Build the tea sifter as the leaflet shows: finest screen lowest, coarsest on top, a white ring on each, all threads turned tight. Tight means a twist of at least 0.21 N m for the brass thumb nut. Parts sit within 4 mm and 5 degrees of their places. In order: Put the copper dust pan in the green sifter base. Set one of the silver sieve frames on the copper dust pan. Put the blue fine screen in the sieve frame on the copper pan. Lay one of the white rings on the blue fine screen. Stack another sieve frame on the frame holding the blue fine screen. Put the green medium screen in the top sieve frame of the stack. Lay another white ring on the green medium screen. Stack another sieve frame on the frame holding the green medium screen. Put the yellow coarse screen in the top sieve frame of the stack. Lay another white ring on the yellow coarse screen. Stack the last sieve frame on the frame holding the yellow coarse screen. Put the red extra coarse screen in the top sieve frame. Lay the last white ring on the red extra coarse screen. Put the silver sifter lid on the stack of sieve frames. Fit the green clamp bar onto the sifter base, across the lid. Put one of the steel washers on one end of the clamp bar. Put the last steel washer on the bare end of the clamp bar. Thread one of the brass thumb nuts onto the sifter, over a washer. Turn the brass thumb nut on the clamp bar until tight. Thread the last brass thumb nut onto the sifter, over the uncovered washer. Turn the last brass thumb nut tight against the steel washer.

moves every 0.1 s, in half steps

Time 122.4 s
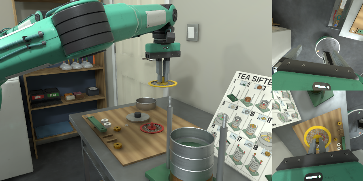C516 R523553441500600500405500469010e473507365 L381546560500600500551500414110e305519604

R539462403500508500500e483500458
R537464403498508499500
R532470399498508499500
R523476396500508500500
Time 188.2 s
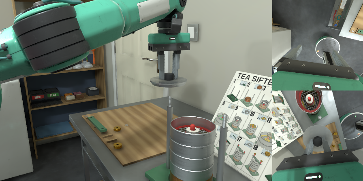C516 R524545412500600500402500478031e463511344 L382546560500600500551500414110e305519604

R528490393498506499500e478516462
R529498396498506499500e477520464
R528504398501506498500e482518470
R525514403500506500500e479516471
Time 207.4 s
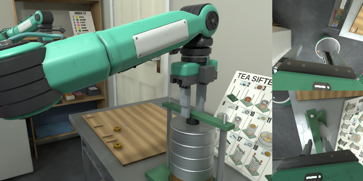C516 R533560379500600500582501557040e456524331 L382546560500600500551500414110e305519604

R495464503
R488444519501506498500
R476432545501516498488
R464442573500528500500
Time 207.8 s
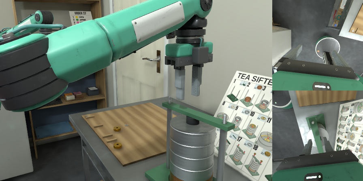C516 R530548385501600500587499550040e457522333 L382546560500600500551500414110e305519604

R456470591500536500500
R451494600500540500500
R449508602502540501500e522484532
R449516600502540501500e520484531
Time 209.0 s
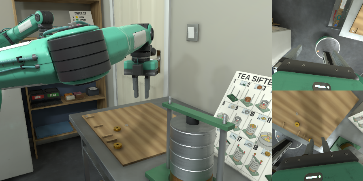C516 R502570446500600500593500464028e472518356 L382546560500600500551500414110e305519604

R457558587500540500500e528498567
R457556589502542501500
R458556586502540501500
R458556586502540501500
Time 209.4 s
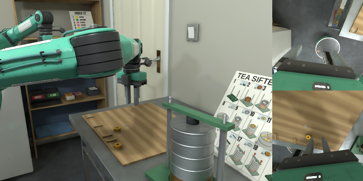C516 R494582465500600500579500438028e478519371 L381546560500600500551500414110e305519604

R461556582500538500500
R466556573500534500500
R473554555502528501500e511516562
R483546530502516499500
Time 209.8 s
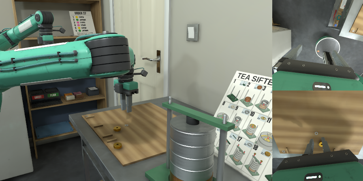C516 R487594479500600500562500422028e482523387 L381546560500600500551500414110e305519604

R492536512
R498524501
R501508498500500500500
hold
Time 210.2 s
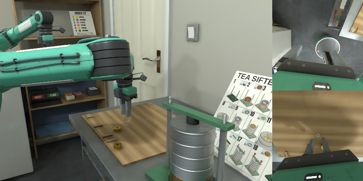C516 R487599480500600500562500421028e482525389 L381546560500600500551500414110e305519604

hold
R499498498
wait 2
R500500494
hold
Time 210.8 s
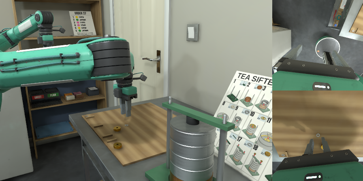C516 R487599480500600500562500421028e482525389 L381546560500600500551500414110e305519604

hold
hold
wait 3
R501514498
R501530498
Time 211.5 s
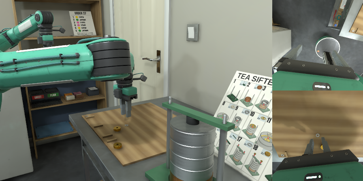C516 R487600479500600500562500421028e482525389 L381546560500600500551500414110e305519604

R498540499
R498540499
R499534498
R499524498
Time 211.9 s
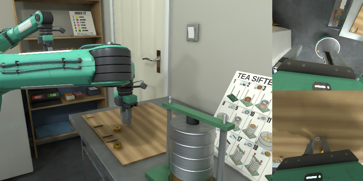C516 R487608479500600500562500421028e483530390 L381546560500600500551500414110e305519604

R499510498
R499502498
hold
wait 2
R501500498
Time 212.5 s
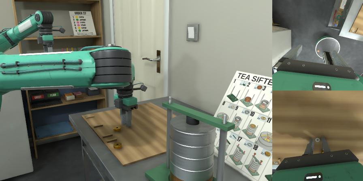C516 R487610479500600500562500421028e483531390 L381546560500600500551500414110e305519604

R500502500
R498504499
R499504498
R499504498
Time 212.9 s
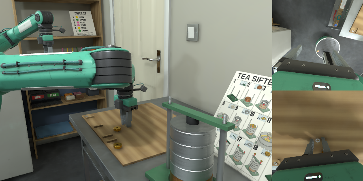C516 R487611480500600500562500421028e483531390 L381546560500600500551500414110e305519604

R499506498
R499508498
R499498498
hold
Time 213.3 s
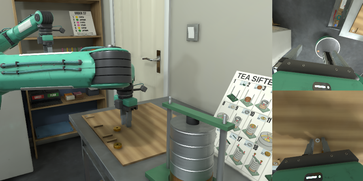C516 R487611479500600500562500421028e483531390 L381546560500600500551500414110e305519604

hold
hold
hold
hold
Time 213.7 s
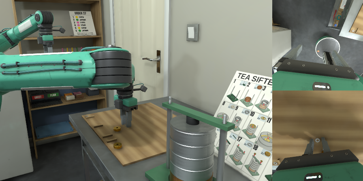C516 R487611479500600500562500421028e483531390 L381546560500600500551500414110e305519604

R499500498
R499500498500500500472
hold
hold
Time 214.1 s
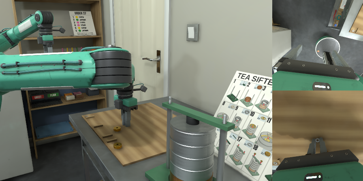C516 R487611479500600500562500421014e483531390 L381546560500600500551500414110e305519604

hold
R500500500
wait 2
R499500498
hold
R499498498
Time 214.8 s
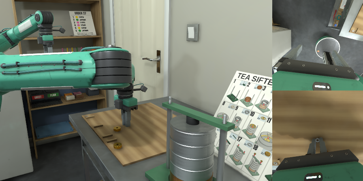C516 R487611479500600500562500421014e483531390 L381546560500600500551500414110e305519604

R499478498
R499454498
R503426490
R508408479
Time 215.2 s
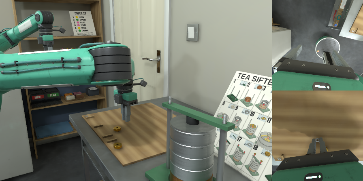C516 R487602479500600500562500421014e482527388 L381546560500600500551500414110e305519604

R519408458
R530422436500502500500
R538432422e482472428
R540438416
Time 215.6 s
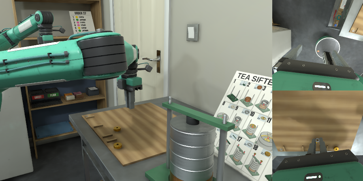C516 R493585467500600500561500421014e479520375 L381546560500600500551500414110e305519604

R540442416
R540442416
R540442416500502500500
R539442418
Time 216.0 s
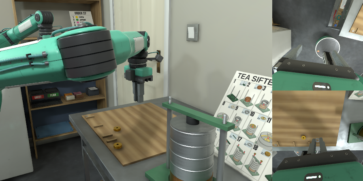C516 R502573449500600501560500420014e474518360 L381546560500600500551500414110e305519604

R539444418
R539442418498502499500e476488455
R540442416e477490460
R540440416e477492464
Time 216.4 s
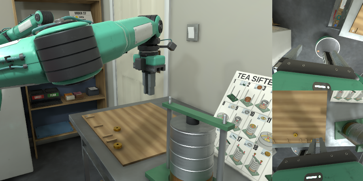C516 R510561431500600500560500420014e468517349 L382546560500600500551500414110e305519604

R539444418e480496469
R540442416500502500500e483496474
R540448414e484496476
R541456412
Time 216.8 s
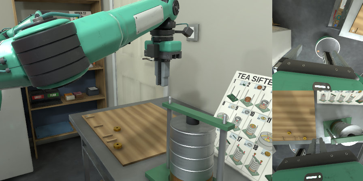C516 R519549413500600501559501419014e464516342 L382546560500600500551500414110e305519604

R544468409
R545476405498502499500
R545488405
R548494404
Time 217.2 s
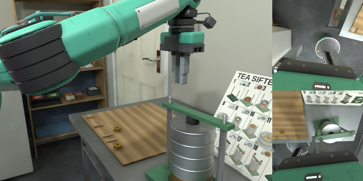C516 R529544394500600500558500419014e461517338 L382546560500600500551500414110e305519604

R548498404
R545498405e493498494
R544498409499502498500e498492499
R540498416
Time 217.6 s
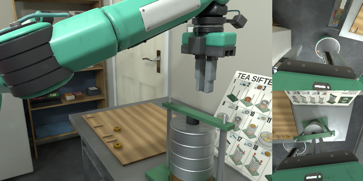C516 R539544373500600500558500418014e459518336 L382546560500600500551500414110e305519604

R534498429
R526500447
R515506471500500500500
R503514488
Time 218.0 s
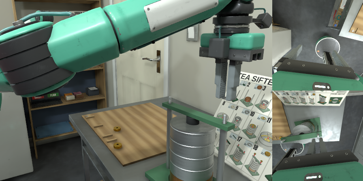C516 R545545361500600500557500418014e460517337 L382546560500600500551500414110e305519604

R499516498
R498512499
R498504501
hold
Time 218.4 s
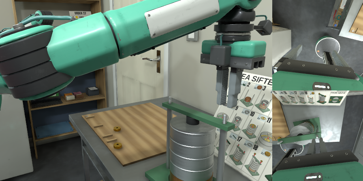C516 R546548360500600500557500418014e459519336 L382546560500600500551500414110e305519604

hold
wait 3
R495496503
hold
hold
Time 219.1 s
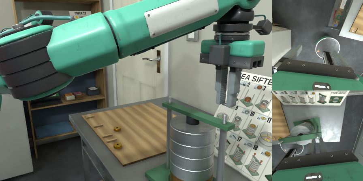C516 R545548361500600500557500418014e459519336 L382546560500600500551500414110e305519604

R498498501
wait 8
R496506499
R496516499
R498520499
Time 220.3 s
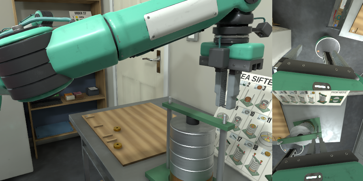C516 R545550361500600500557500418014e459519335 L382546560500600500551500414110e305519604

R498516501
R498510501
R498508501
R498506499
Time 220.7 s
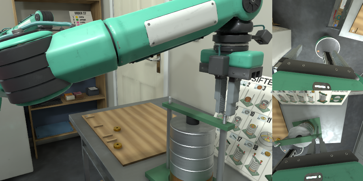C516 R545553361500600500557500418014e459521335 L382546560500600500551500414110e305519604

R496506499
hold
hold
R498496501
hold
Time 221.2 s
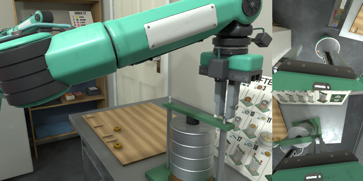C516 R545554361500600500557500418014e459521335 L382546560500600500551500414110e305519604

hold
R498500501
hold
R498504499
R498506499
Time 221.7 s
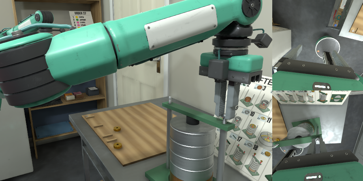C516 R545555361500600500557500418014e459521335 L382546560500600500551500414110e305519604

R496506501
R496506501
R498506499
R498508499
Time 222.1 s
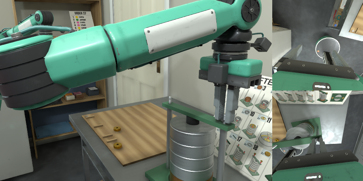C516 R545557361500600500557500418014e458522334 L382546560500600500551500414110e305519604

R498508501
R498506501
hold
hold
hold
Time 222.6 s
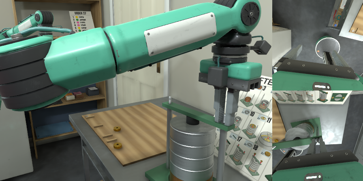C516 R545558361500600500557500418014e458522334 L382546560500600500551500414110e305519604

R498502499500500500510
hold
hold
hold
R496490499
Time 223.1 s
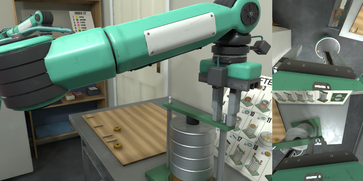C516 R545558361500600500557500418023e458522334 L381546560500600500551500414110e305519604

R496468499
R495436503
R491408508
R477406527500496500500e504464516
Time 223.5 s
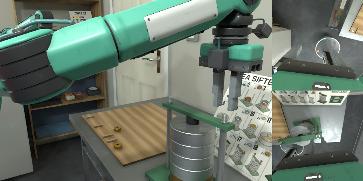C516 R545547361500600500557500418024e460519336 L382546560500600500551500414110e305519604

R457430552498486499500
R443460573498478499500
R435482585500476500500
R432496588500476500500
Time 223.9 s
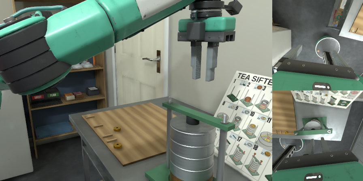C516 R535537376500600500568499426024e458516335 L382546560500600500551500414110e305519604

R429500590500476500500
R430500588502478501500
R429500590501476502500e505492510
R431504590501476502500e510490515
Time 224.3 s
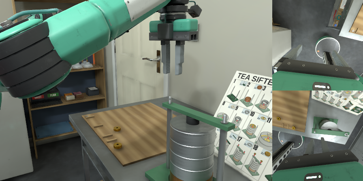C516 R520537394500600499579499439024e458516335 L382546560500600500551500414110e305519604

R431508590502476501500e510490515
R432518588500476500500
R434528587500476500500
R437536586501476502500
